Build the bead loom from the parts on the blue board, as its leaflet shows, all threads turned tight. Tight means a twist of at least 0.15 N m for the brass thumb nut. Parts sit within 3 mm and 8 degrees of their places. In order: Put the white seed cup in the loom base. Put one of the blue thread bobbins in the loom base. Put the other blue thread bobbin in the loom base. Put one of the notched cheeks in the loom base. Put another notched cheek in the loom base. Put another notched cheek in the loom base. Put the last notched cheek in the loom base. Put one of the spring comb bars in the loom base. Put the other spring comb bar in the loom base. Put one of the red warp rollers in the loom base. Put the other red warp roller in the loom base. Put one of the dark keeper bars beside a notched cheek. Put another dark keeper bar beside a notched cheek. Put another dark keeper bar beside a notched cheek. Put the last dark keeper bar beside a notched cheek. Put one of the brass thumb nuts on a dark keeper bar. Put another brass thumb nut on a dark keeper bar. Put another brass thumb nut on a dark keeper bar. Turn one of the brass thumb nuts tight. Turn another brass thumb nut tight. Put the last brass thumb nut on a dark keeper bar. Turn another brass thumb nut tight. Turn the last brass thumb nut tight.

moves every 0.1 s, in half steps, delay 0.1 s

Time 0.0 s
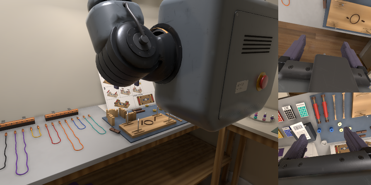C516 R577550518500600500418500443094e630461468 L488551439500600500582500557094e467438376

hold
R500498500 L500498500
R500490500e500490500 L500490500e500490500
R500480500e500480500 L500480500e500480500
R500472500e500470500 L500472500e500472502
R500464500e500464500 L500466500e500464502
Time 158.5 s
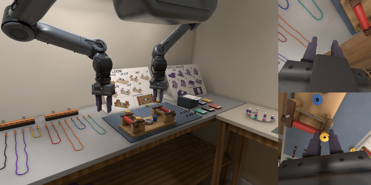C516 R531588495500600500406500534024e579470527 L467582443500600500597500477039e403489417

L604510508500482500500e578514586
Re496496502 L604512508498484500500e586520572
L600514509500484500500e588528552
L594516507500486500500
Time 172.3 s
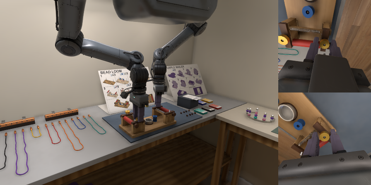C516 R531594495500600500475500597031e584477523 L502594445500600500569500427031e432503432

R500500502500394500500 L500500500500394500500e500504498
R500498500500394500493 L500500498500392500493
R500498500500394500500 L500500500500392500500e501524472
R500500500500400500500 L498502500500400500500
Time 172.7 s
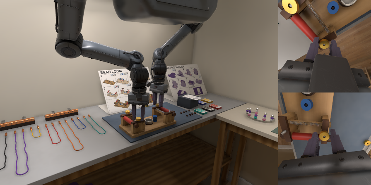C516 R531593495500600500412500548031e579474525 L502594445500600500600500501031e432506428

R500500502500438500500 L500500502500438500500
R500500500500480500500 L500500500500480500495
R500500500500498500496
R498500500500500500500
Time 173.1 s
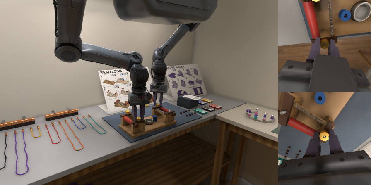C516 R531593496500600500402500522024e578472526 L502594445500600500596500528024e433509426

R498500500500500500495
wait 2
R498502500500546500500 L500500500500546500500
R498502500500592500500 L500502500500590500500e497472532
R498502500500606500500 L500502500500604500500
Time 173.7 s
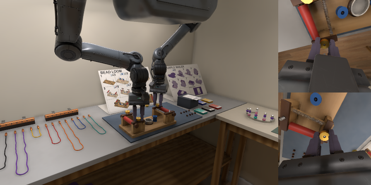C516 R531593496500600500415500553024e580474525 L502594445500600500600500494024e432506429

R498502500500608500500e521518490 L500502500500606500500
R498502500500610500500 L500500500500608500500
R498502500500610500500 L500500500500608500500e507464537
R500502502502608500500 L500500500500608500500
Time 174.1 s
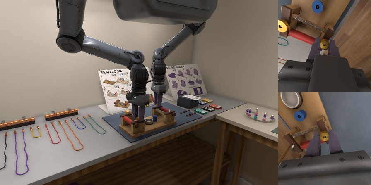C516 R531594496501600499481501598024e584478523 L502594445500600500564500423024e433498437

R500502502502610500500 L500500500500608500500
R500502502500610500500e517512490 L500500500500606500500e515460536
R500502502500608500500 L500500500500606500500
R500502502502608500500 L500500500500606500500e510480517
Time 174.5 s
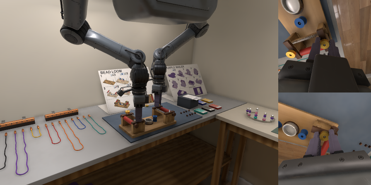C516 R531594495500600499559500581024e588481520 L502594445500600500487500401024e436490444

R500502502502608500500 L500500502502608500500e504494504
R500502502502608500500 L500500502502608500500e502496502
R500502502500610500500 L500500502500606500500e502498502
R500502502500610500500 L500500502500606500500e498504498
